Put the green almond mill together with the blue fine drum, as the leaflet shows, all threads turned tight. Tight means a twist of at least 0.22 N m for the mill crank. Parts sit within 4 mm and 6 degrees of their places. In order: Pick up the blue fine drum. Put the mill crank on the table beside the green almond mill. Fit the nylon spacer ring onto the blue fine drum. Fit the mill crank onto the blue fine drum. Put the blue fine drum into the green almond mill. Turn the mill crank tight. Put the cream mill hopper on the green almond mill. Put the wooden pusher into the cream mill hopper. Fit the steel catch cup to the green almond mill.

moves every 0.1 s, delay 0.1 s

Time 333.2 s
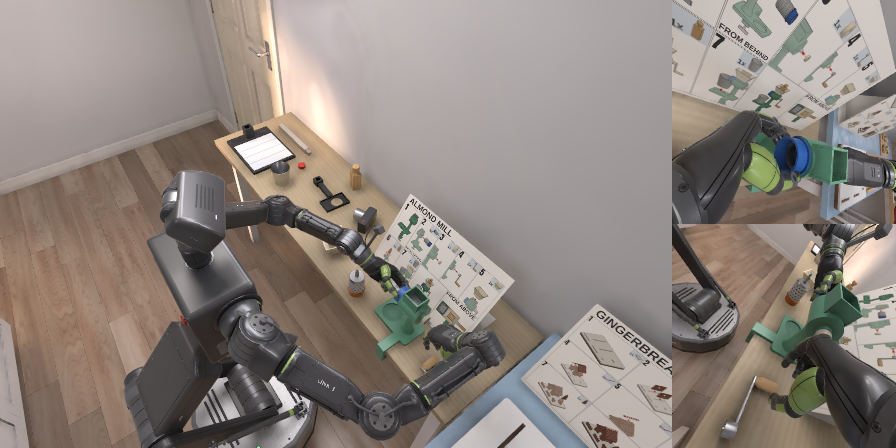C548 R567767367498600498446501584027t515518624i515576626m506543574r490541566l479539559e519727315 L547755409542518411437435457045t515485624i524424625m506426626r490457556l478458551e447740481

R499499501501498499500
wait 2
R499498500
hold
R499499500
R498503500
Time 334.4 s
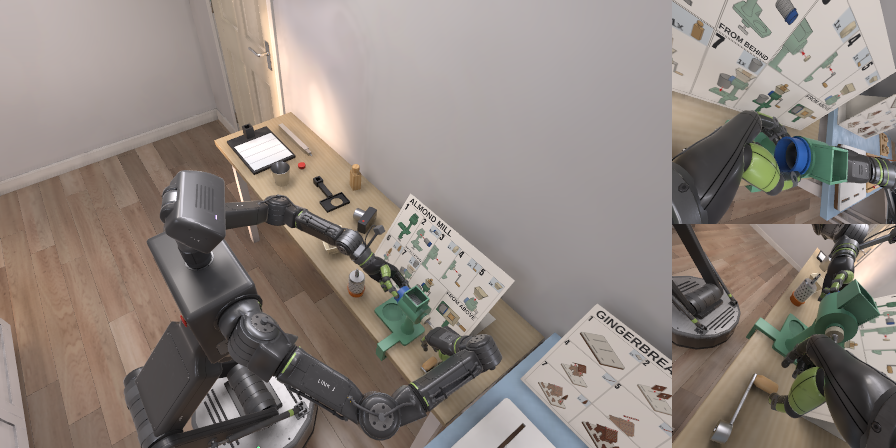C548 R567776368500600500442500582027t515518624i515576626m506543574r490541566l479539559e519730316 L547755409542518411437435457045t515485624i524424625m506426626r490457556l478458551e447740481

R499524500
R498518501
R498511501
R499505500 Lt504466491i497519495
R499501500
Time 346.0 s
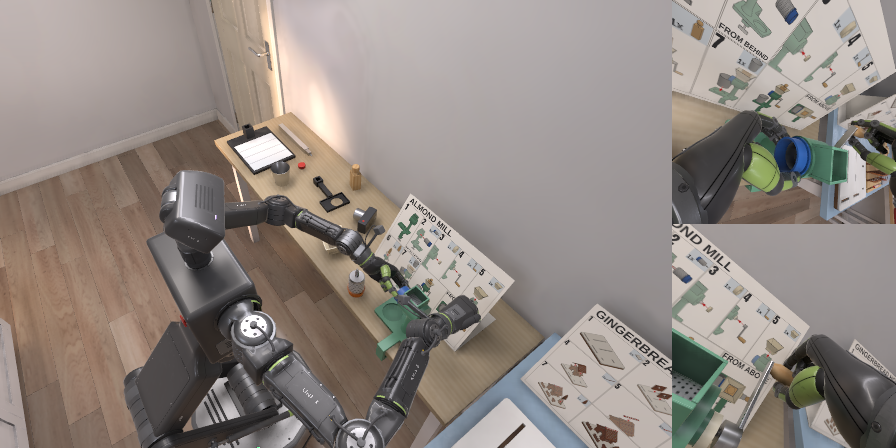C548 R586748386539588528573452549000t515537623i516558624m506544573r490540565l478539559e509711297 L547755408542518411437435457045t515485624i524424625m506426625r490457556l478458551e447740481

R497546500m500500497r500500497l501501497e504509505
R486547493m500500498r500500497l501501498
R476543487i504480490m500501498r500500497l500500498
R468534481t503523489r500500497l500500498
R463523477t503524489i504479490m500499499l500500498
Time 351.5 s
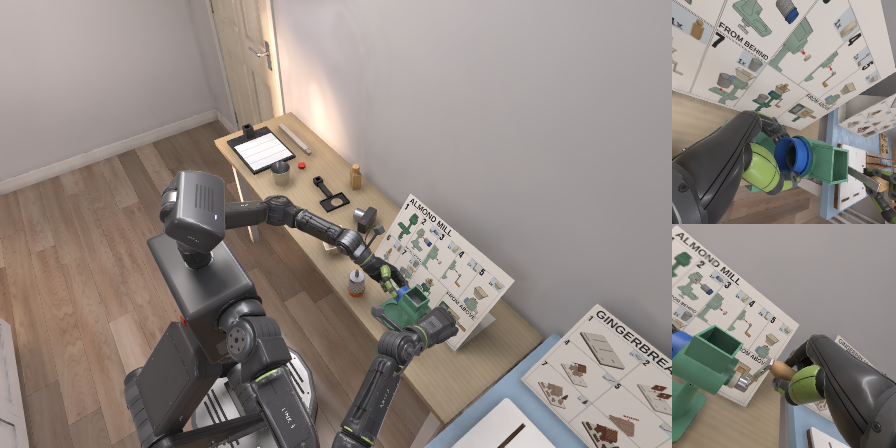C548 R570736376537589527573454550000t519540623i518552624m506546563r490543556l478542551e498711286 L547755408542518411437435457045t515485624i524424625m506426625r490457556l478458551e447740481

R538518525501501498500t500513495i501491496
R530531520i501493497e528472529
R521540515t500514495i501492496e524482528
R510547508500500499500t500515494e519495523
R499552502i502490496e513508515
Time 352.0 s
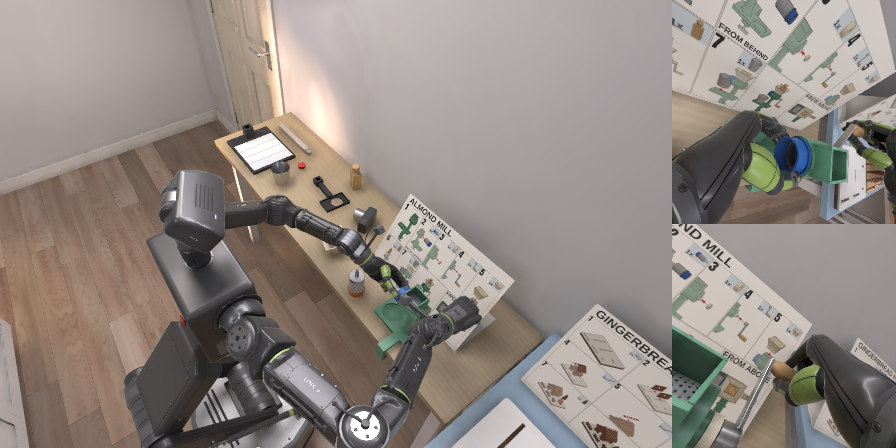C548 R587751387538588528573453550000t518541623i517552623m506546563r490543556l478542551e512698301 L547755408542518411437435457045t516485625i523424625m506426625r490457556l478458551e447740481

R486550494t500515494i502487495e505515504
R476545486t501516493i503484493e499514497
R466535480t501515494e491510488
R459526475t501514495e483510479
R459511476501499499500e474514471
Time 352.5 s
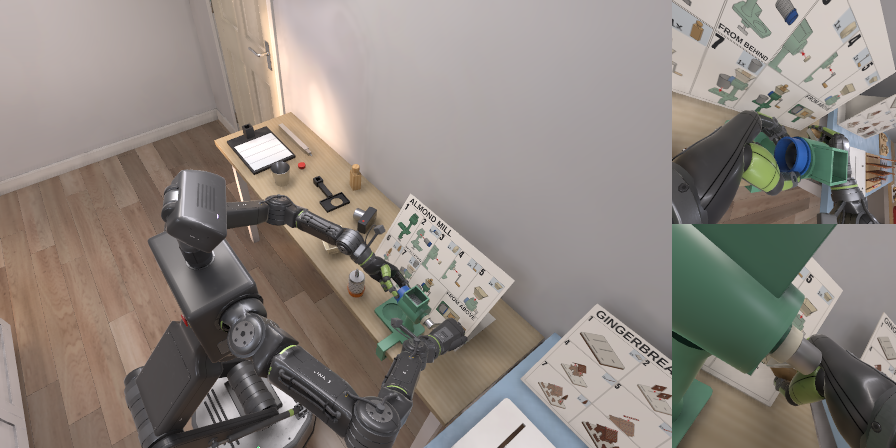C548 R579776381538589526574454549000t518541622i526553624m506546563r490543556l478542551e510704298 L547755409542517411437435458045t514485624i524424625m506426625r490457556l478458551e447740481

R462499478e465525465
R465494481501499500500t503516494e451540461
R466487483e443548464
R467480483502499500500e442539471
R470470483t504516493i493487493e451517480
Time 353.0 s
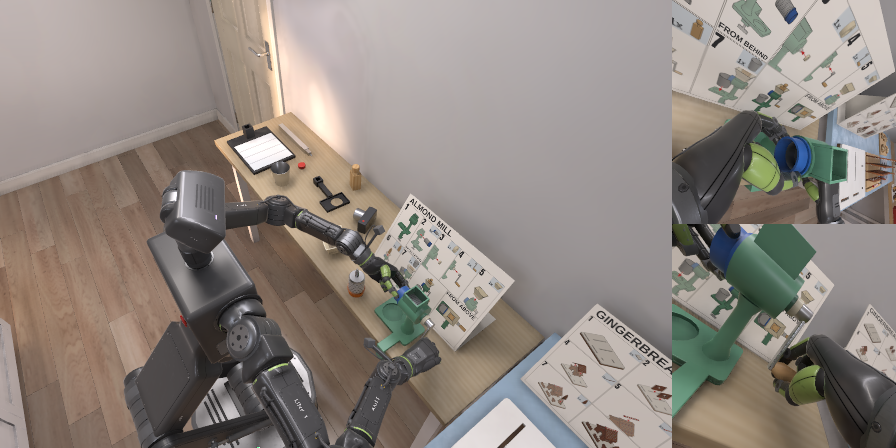C548 R560775369538588527573453549000t517540623i527550623m506546562r490543556l478542551e485722280 L547755408542518411437435457045t516485625i523424625m506426625r490457556l478458551e447740481

R475460484e457506484
R483453488t505517493i494486493e469502490
R493449494t506518492i497484492e485502496
R503448501t506519492e504504503
R514450508t505517492i502486494e522505509
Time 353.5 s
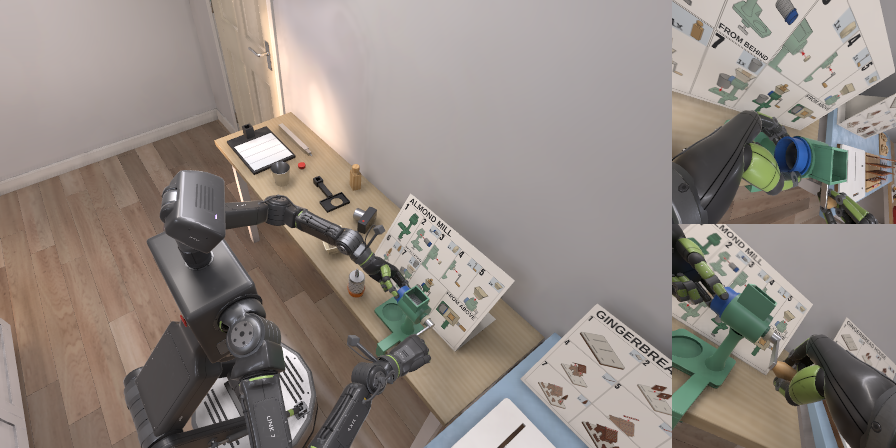C548 R552752364538588527573453550000t519542622i517553623m506546563r490543556l478542551e474724276 L547755409542517411437435457045t515485624i524424625m506426625r490457556l478458551e447740481

R523456515t503517493e536500514
R531463520t501516493e543485516
R535474523
R537485524
R533495521
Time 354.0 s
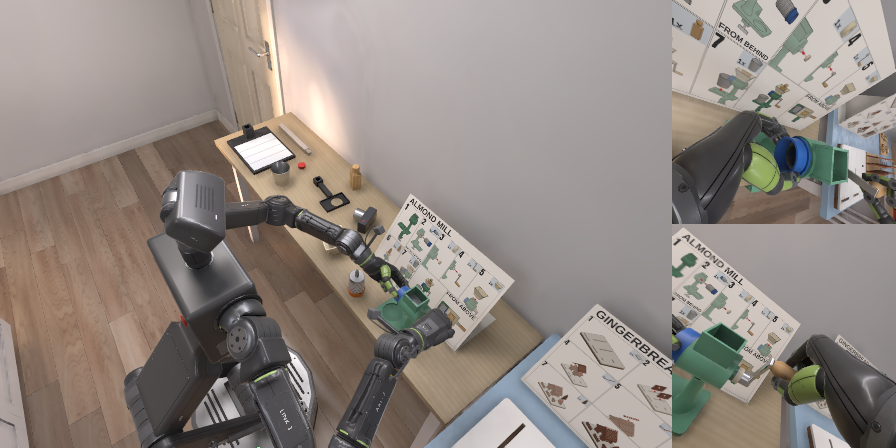C548 R567736374537589528573454551000t521541622i517552623m506546563r490543556l478542551e494714284 L547755408542518411437435457045t515485624i524424625m506426625r490457556l478458551e447740481

R526502517t499517493i502489495
R518504512500501499500
R512504508
R507502505t499519492i502489495 L501498500501500499500t497466491m500512497
Ri502488495
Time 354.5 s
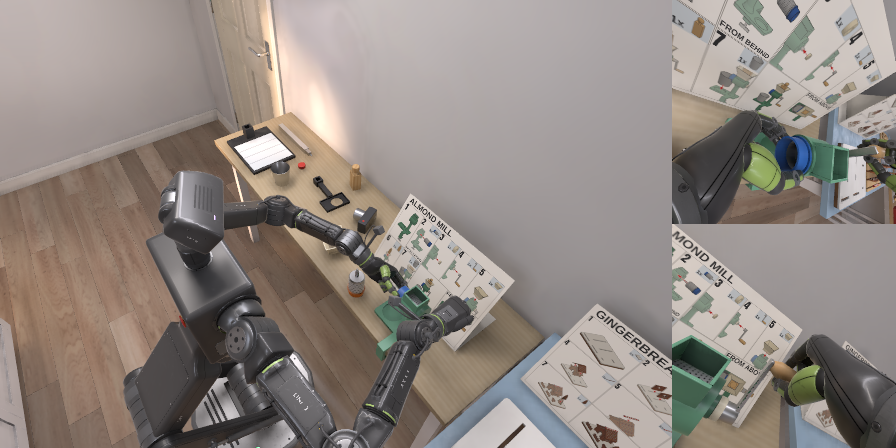C548 R578738381538588528573453550000t521540623i517551622m506546562r490543556l478542551e502706290 L546755408542518411437435458045t520486625i523424625m506427625r490457556l478458551e447740481

Lt495466491
hold
hold
R503501503t498518493i502489495
R506503504t498517493i502490495 Lt494466491
R507504504t498518493i502490496
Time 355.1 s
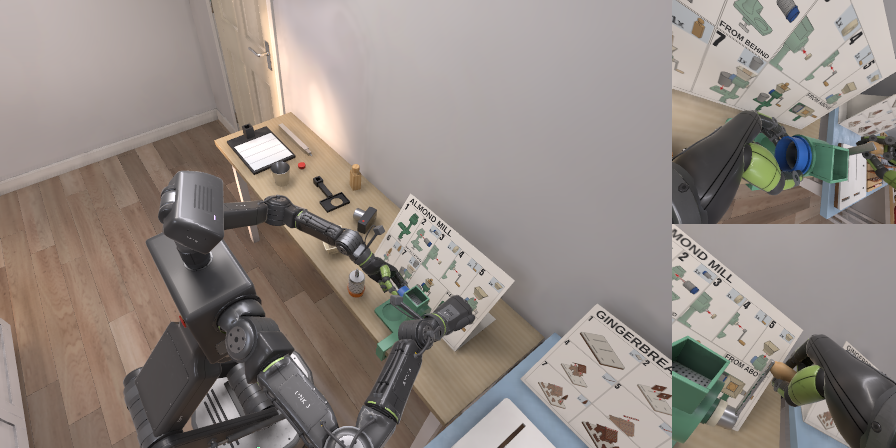C548 R579738382538588528572453550000t520540623i517550623m506546562r490543556l478542551e503705291 L546755408542518411438434457045t519486625i522424625m505428625r490457556l478458551e447740481

R506505504i502491496
Rt498519492 Lt492466491m501511497
R503503502
Rt498517494 Lt501468491m501509497
Rt498516494 Lt509470492i499521495m500510497
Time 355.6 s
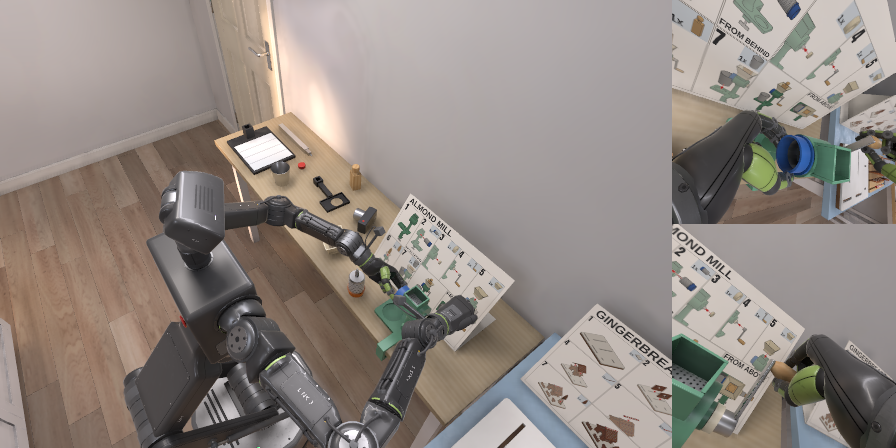C548 R580740383538588528573453550000t519540623i518551623m506546563r490543556l478542551e504704292 L546756408542519411438435457037t505480623i522425625m506432624r490457556l478458551e447740481

Lt508479496i500514497m500507498
Rt498516494 Lt502493500i500505500m500502500
Ri501491496 Lt499501500i500499500m500499500
Rt497515494 Lt499503500i499497500m500496500
Lt500504500i500495500m500495500
Lt506514500i500483500m500481500r500501502l501502502
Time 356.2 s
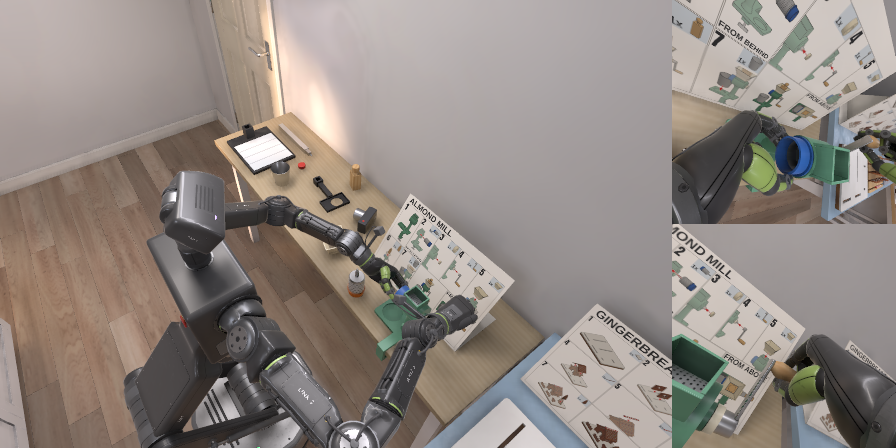C548 R581740383538588528573453550000t518540623i518552623m506546563r490543556l478542551e505704292 L547755408542518411437435457045t503485623i522422625m506427625r490457556l478458551e447740481

Rt498515494i501490496 Lt510514500i501486500m500479499r500502506l500501503
Lt510510501i501494500m500485500r500501504l501502506
Lt506501501m500497500r500501503l500500504
Lm500503501r500500502l500500502
Ll500500502
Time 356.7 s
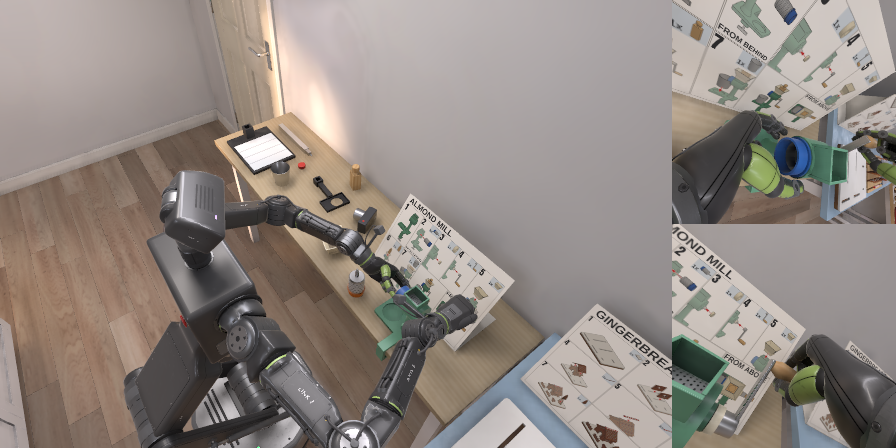C548 R580740383538588528573453550000t518540623i517552623m506546563r490543556l478542551e505704292 L547755408542518411437436457071t515496625i523411626m506410625r490459562l478460556e447740481

Rt497514495 Lt500498500r500500502
R500499501 Lr500500502
R504503503e504492505 L497498502r500500502l501500501
R508508505e508488509 L496498506r500500502
R513520508500501499500t497513495i502491496e513486515 L493497513l500500501
R515533510i501492497e518488522 L491496519l500501501
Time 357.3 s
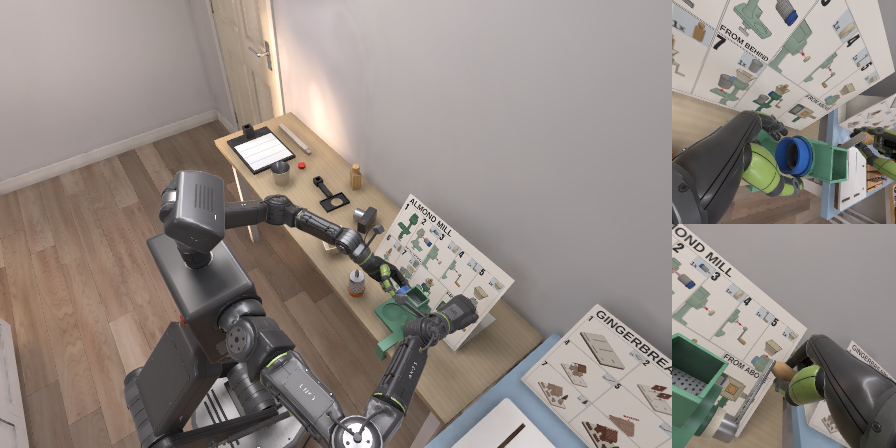C548 R583743385538588528573453550000t517540623i517552623m506546563r490543556l478542551e508700296 L546754410542518411437436457068t515495625i523412626m506412625r490459565l479460559e446740483

R510542508500500500500t497512496e517495521 L490495520r500501501
R501544502t498512495e512506514 L491495517
R491543495t499512496i502490496e505512504 L493495510
R482541490t500510496i502490496e501514499 L496496504
R473536484t500508497e495513492
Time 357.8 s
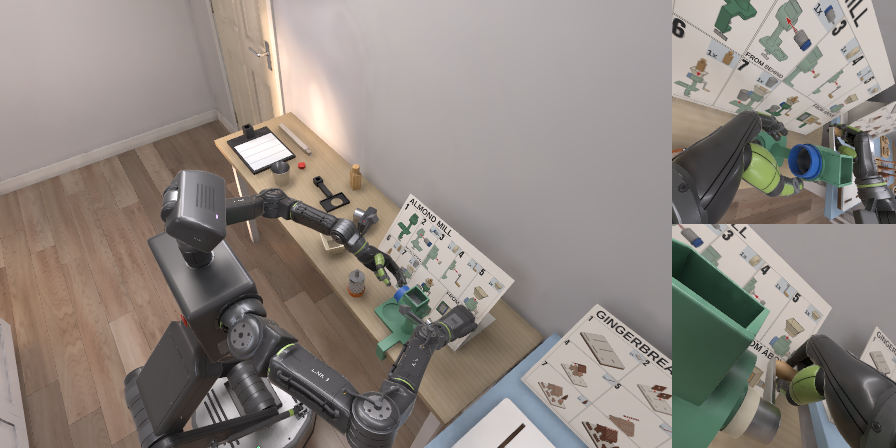C548 R586765387538588527573453550000t515542622i516555624m506546563r490543556l478542551e514701303 L543753418542518411437435457068t515494625i523412626m506412625r490460566l478461560e441739489

R467528480501499500500i501489496e488512484
R466517480t500507498e484510481 L497498500
R469507482t501509497i502486495e482509480
R476500487e483508484
R485497493t502511496i502489496
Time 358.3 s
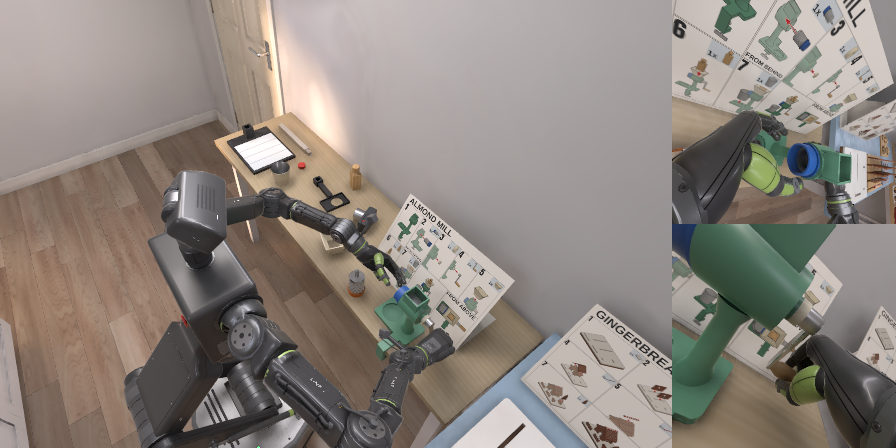C548 R572778377538588527573453550000t514540623i516554624m506545563r490543556l478542551e506706293 L542752418542518411437436457068t515494625i523412626m506412625r490460566l478461560e441739489

R492496497i502490496
Rt502510497i502491497
Rt501509497
Rt501510497
R498497501t501508498i501493498
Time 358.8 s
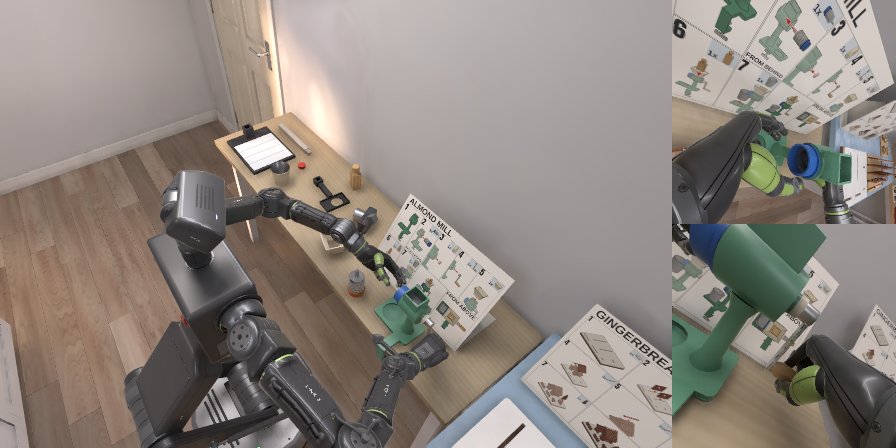C548 R569778375538588528573453550000t515540623i517554624m506545563r490543556l478542551e504707292 L542753418542518411437436457068t515494625i523412626m506412625r490460566l478461560e441739489

Rt500503499i500498499
Rt500499500i500501500
Rt500497500i500503500
Rt501496500i500504500
Rt501485500i499516500m500498503r500498504l501498502
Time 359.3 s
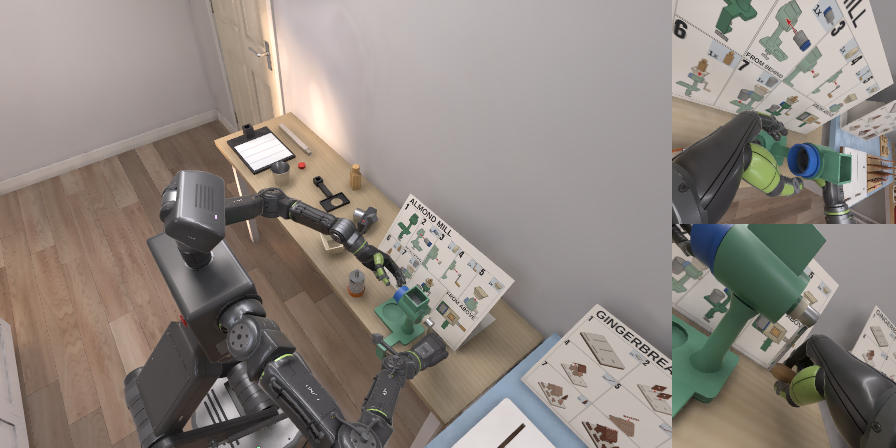C548 R569778376538588528573453550001t514536624i517558625m506545563r490543556l478542551e504707292 L542753418542518411437436457068t515494625i523412626m506412625r490460566l478461560e441739489

R499499500t501482500i498514501m500497505r500499504l501497503
Rt500486500m500500506r500498507l500499504
Rt500495500m500500506l500499503
Rt500501500m500501506r500500504
Ri500501500m500500505r500500502l501500502
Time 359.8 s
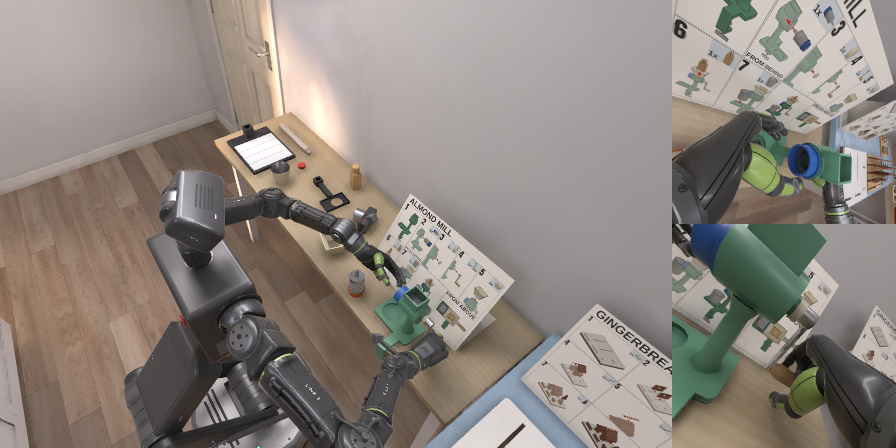C548 R569778376538588528573453550023t515520624i515572626m506543571r490541563l478539556e504707292 L542753418542518411437436457068t515494625i523412626m506412625r490460566l478461560e441739489

R497496499m500500502r500500502l501500502
R496492498m500500502
R494487496500501500500m500500501r500500502l500500502
R491483495e473529481
R489480496l500500502e472532482
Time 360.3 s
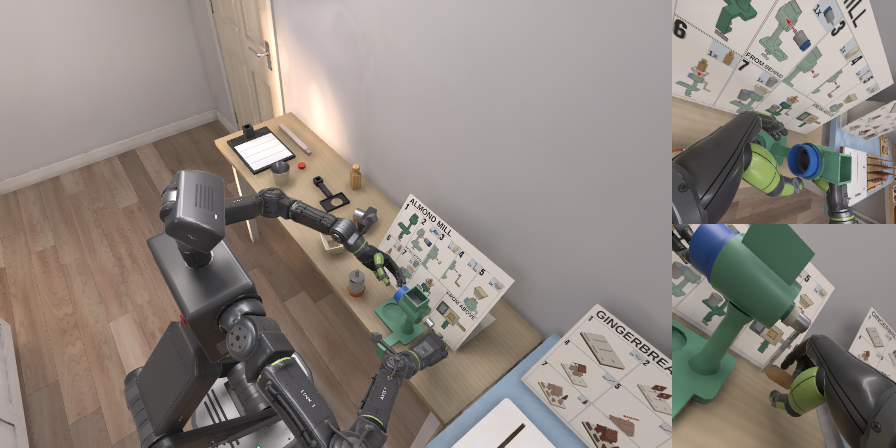C548 R567773374539588527573453549022t515521624i515573626m506543574r490541566l478539559e497714286 L542753418542518411437436457068t515494625i523412626m506412625r490460566l478461560e441739489

R489479496500499500500
R491482494
R495488496
R497494499e495505498
Re497505499
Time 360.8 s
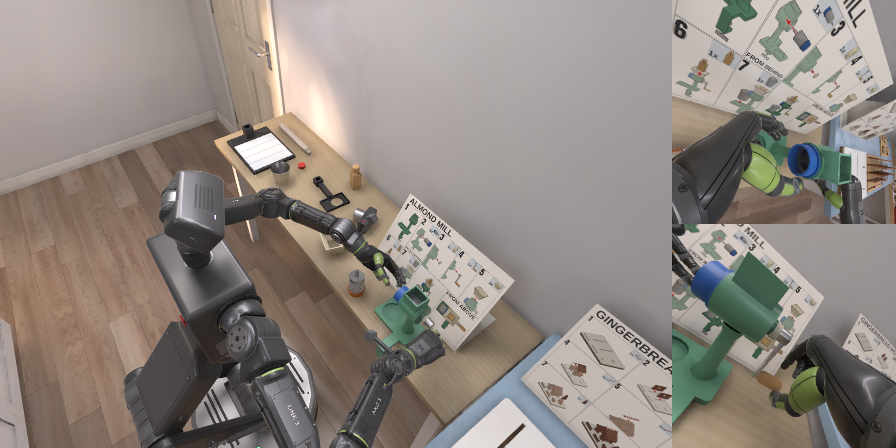C548 R564766372538588527573453550022t515521624i515573626m506543574r490541566l478539560e489720282 L542753418542518411437436457068t515494625i523412626m506412625r490460566l478461560e441739489

hold
hold
R500496500 L494498507502501499500t500504500i500496500m500496500
R502493500500501500500 L489497515506503499500t500515499i500485499m500484500
R504488500499503500500 L481497529511506497500t500515499
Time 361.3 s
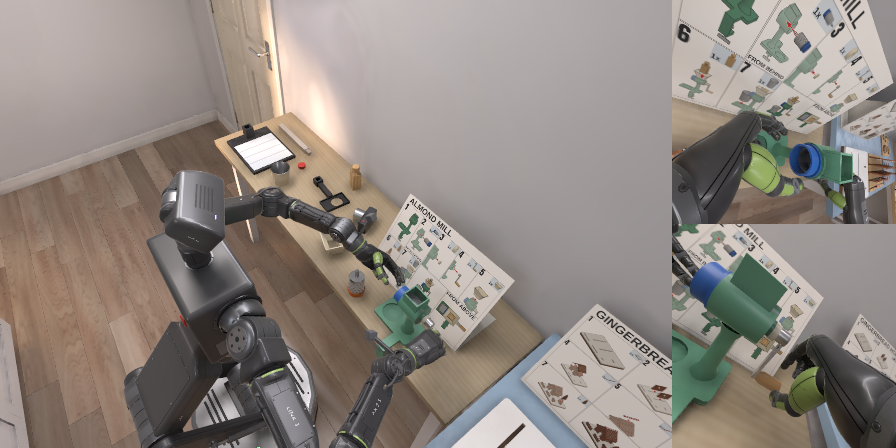C548 R565765372538588527573453549022t515521624i515573626m506543574r490541566l478539560e489721282 L540753421541522411436438455078t515499625i524406626m506406626r490460566l478461560e439738492

R505483500498504499500e503501502 L474497540515509496500
R505479500498503499500 L469499547518511496500i500497500
R504478498498503499500 L467500548519511495500
R503478497498503499500 L467502548519511495500e466482527
R502478498 L468503546519511496500
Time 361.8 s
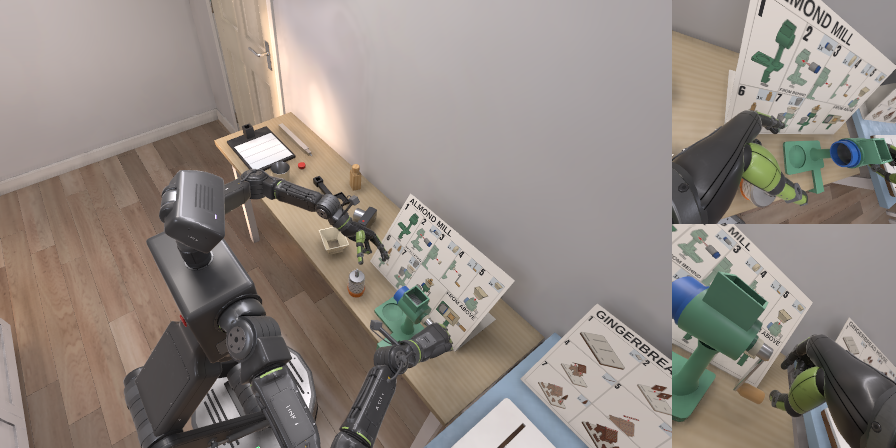C548 R567755371541589522576454546022t515521624i515573626m506543574r490541566l478539560e491720283 L524754445528547416423459451096t515510624i524396625m506396625r490460566l478461560e423730507

R501478498499501500500 L467503547519511496500
R499479499 L468504546518511496500
R498479500499500499500 L468504547518511495500
R497479500 L467505546519512495500
R496479500500499500500 L468506545519511495500e465490509
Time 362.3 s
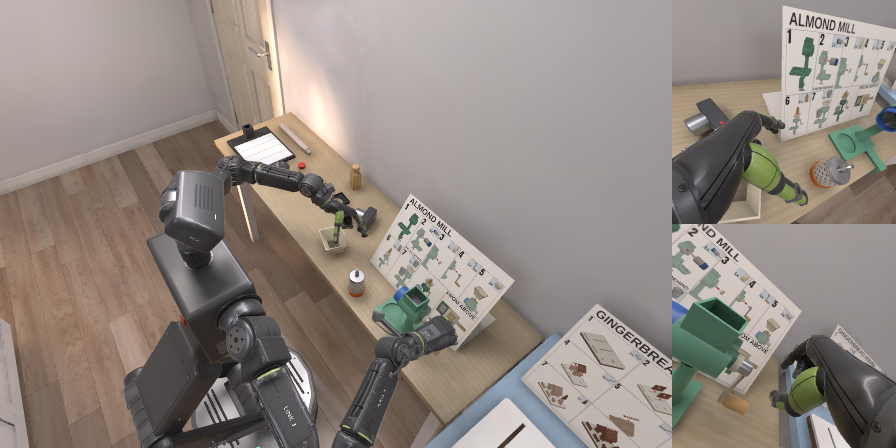C548 R567744370542589520576454546022t515521624i515573626m506543574r490541566l478539560e491720283 L506758471517573433411483458096t515510624i524396625m506396625r490460566l478461560e403724516

R495480500501498500500 L470506542517510496500e466490507
R494480501502497500500 L473507538515509496500
R494480503502497501500 L477508531513508497500
R494481503502497501500 L483507522510506498500
R495483503502497501500 L489505516507504499500
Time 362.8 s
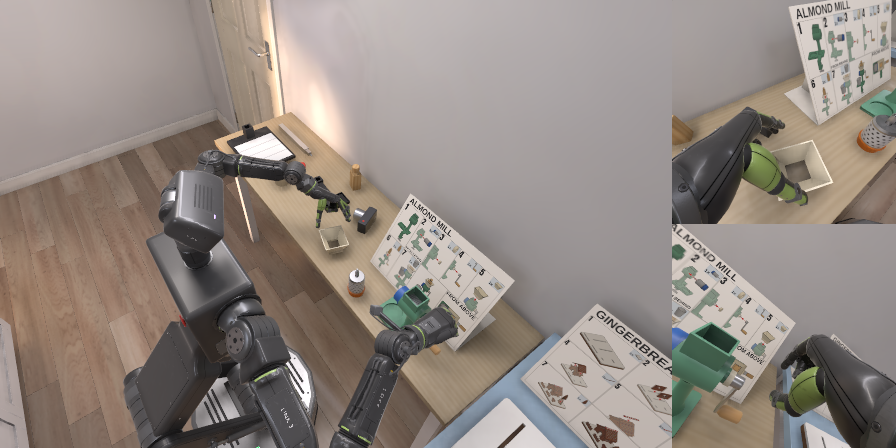C548 R565734371540588525574453549022t515521624i515573626m506543574r490541566l478539560e490720283 L493762491513587452405498470096t515510624i524396625m506396625r490460566l478461560e388721518

R496489502502498500500 L494502508503502499500
R498493501 L497500504
R498496500501499500500 L498500501
hold
R499499500500500500500 L499499499501500500500
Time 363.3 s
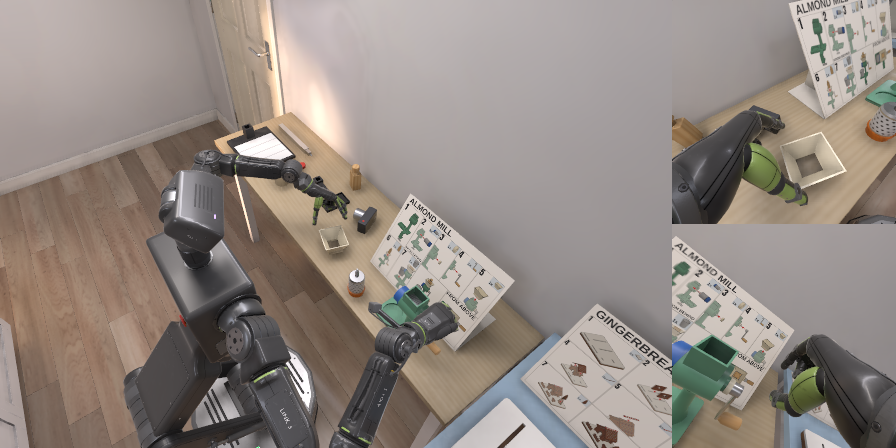C548 R564731372539588528572452550022t515521624i515573626m506543574r490541566l478539560e490720283 L492763493513588455404500471096t515510624i524396625m506396625r490460566l478461560e386722518

hold
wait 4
L500500500
hold
hold
R499499500
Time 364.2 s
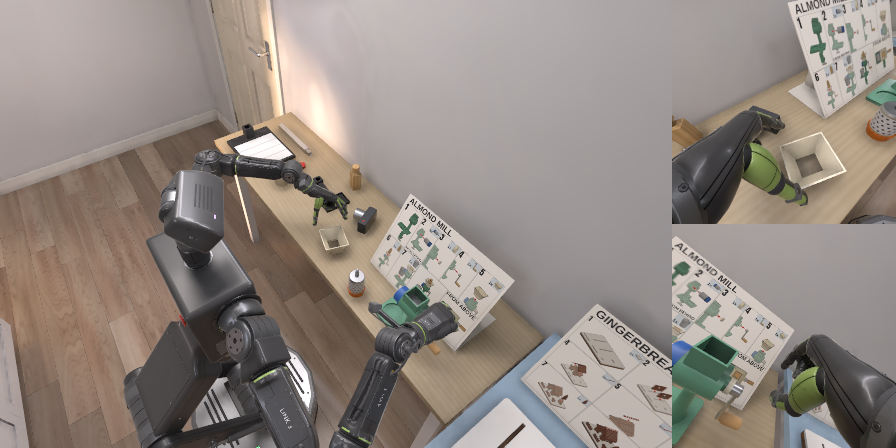C548 R564731372539588528573452550022t515521624i515573626m506543574r490541566l478539560e490720283 L492763493513588455404500471096t515510624i524396625m506396625r490460566l478461560e387722518

hold
L499501499
L499504498
L500509495
L502515491500500499500
L503520488
L503522488
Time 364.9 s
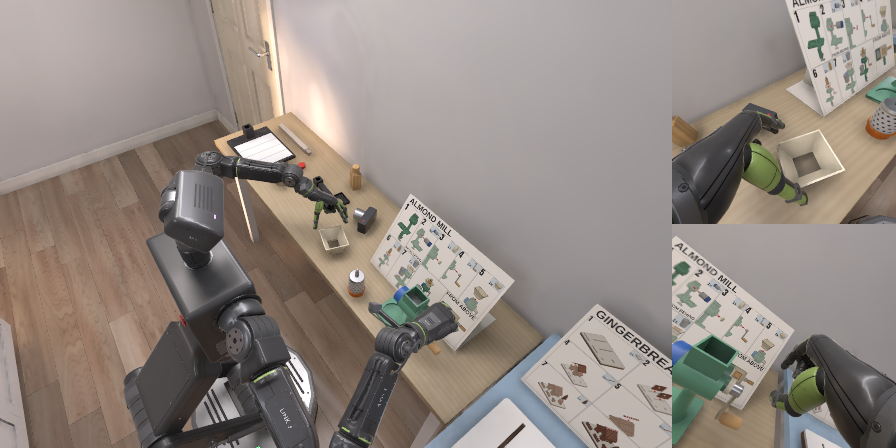C548 R564731372539588528573452550022t515521624i515573626m506543574r490541566l478539560e490720283 L493769490514588455404500471096t515510624i524396625m506396625r490460566l478461560e388725518

L502520489
L501516492
L500511494
L500506497
L500502498
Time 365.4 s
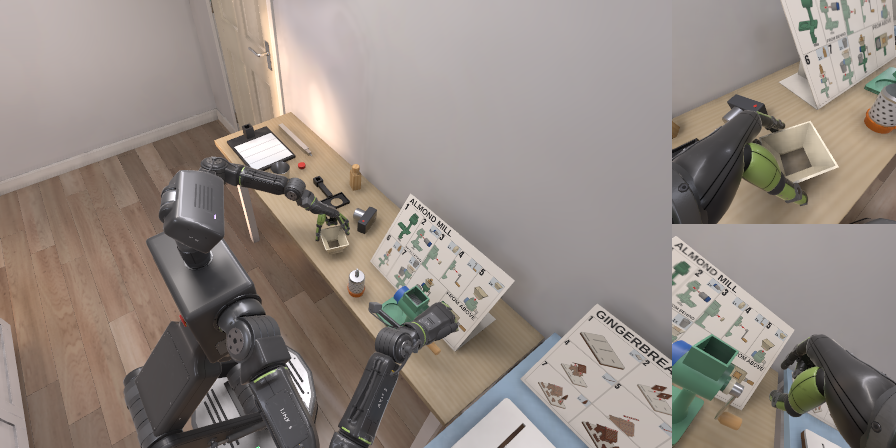C548 R564731372539588528573452550022t515521624i515573626m506543574r490541566l478539560e490720283 L494778485514588455404500471096t515510624i524396625m506396625r490460566l478461560e390729517

hold
hold
hold
Lt500485501i500512501m500511500
hold
Li500511500m500511500
